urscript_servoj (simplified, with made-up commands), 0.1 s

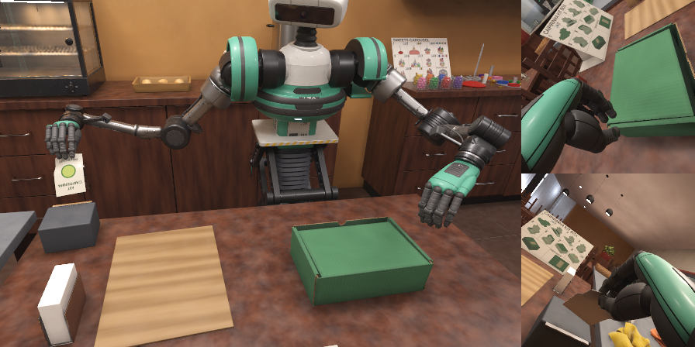R joints -5 36 98 68 97 -102 -76, 181 -700 952, 75 9 -66, 65 8 75, 0, tips 15 41 124, 21 53 125, 4 51 125, -12 48 121, -28 50 109. L joints 53 39 -34 87 81 -74 -40, 572 156 915, 6 -12 -99, -42 90 -13, 13, tips 15 -33 124, 21 -60 125, 4 -61 125, -13 -61 122, -28 -63 109. Torso joints 238. Base. Camera 1144 -342 1331, -88 17 -44, 18 98 2
right: servoj([-0.0905, 0.6334, 1.7021, 1.1866, 1.6954, -1.7723, -1.3187])
right: rq_move(255)
right: set_thumb([0.015, 0.041, 0.124])
right: set_index([0.021, 0.053, 0.125])
right: set_middle([0.004, 0.051, 0.125])
right: set_ring([-0.012, 0.048, 0.121])
right: set_little([-0.028, 0.050, 0.109])
left: servoj([0.9227, 0.6756, -0.5871, 1.5196, 1.4197, -1.2863, -0.6895])
left: rq_move(221)
left: set_thumb([0.015, -0.033, 0.124])
left: set_index([0.021, -0.060, 0.125])
left: set_middle([0.004, -0.061, 0.125])
left: set_ring([-0.013, -0.061, 0.122])
left: set_little([-0.028, -0.063, 0.109])
set_torso([0.238])
set_base([0.000, 0.000, 0.0000])

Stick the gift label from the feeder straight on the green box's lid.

right: servoj([-0.0885, 0.6327, 1.7033, 1.1860, 1.6963, -1.7705, -1.3166])
right: set_thumb([0.016, 0.045, 0.122])
right: set_index([0.020, 0.049, 0.124])
right: set_middle([0.004, 0.049, 0.124])
right: set_ring([-0.013, 0.048, 0.121])
left: set_index([0.021, -0.061, 0.125])
set_base([0.000, 0.000, -0.0004])
